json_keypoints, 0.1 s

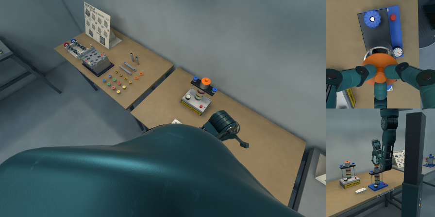R 318 -195 269, 0 0 -100, -45 89 0, 13, tips 0 -16 151, 12 7 150, -13 7 150. Base. Camera 90 18 893, 43 13 -89, 29 -96 0
{"arm": {"points": [318.0, -194.9, 389.3, 325.2, -209.4, 269.3, 310.2, -180.0, 269.4], "thumb": [0.0, -15.6, 151.0], "index": [12.4, 7.2, 150.4], "middle": [-12.6, 7.3, 150.3]}, "base": [0.0, 0.0, 0.000]}

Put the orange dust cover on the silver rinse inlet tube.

{"arm": {"points": [317.7, -194.0, 385.3, 322.2, -203.8, 265.3, 313.2, -185.9, 265.2], "thumb": [0.0, -7.9, 147.6], "index": [3.5, 2.2, 146.0], "middle": [-3.4, 1.3, 145.3]}}
